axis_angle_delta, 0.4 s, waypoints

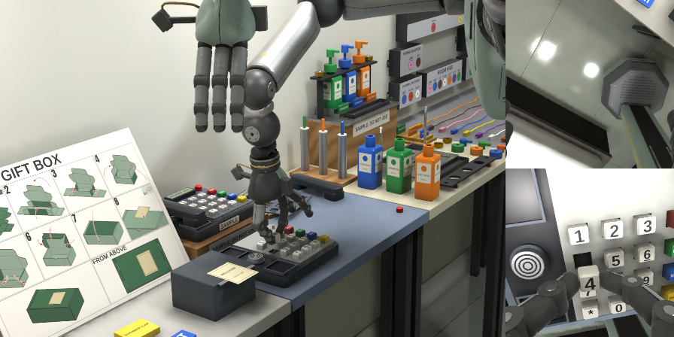R 501 -96 76, -7 -12 -99, -49 -86 14, 15, tips 0 -17 145, 23 93 137, 0 15 147, -23 93 136. L 480 413 471, 0 0 -100, 0 -100 0, 126, tips 0 76 145, 23 -74 147, 0 -74 147, -23 -74 147. Base. Camera 262 1490 743, 16 -94 -31, -99 -16 -3

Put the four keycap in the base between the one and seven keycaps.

right position: 0.2 0.2 -0.5; rotation: 0.16 -0.20 0.97 2.3; gripper: 0.0; thumb: 0.0 0.3 -0.1; index: 0.0 0.1 -0.1; middle: 0.0 -0.4 -0.1; ring: 0.0 0.1 0.0
left position: 0.0 -0.1 0.0; rotation: 0.83 -0.54 0.10 0.1
base: 0.0 0.0 0.0
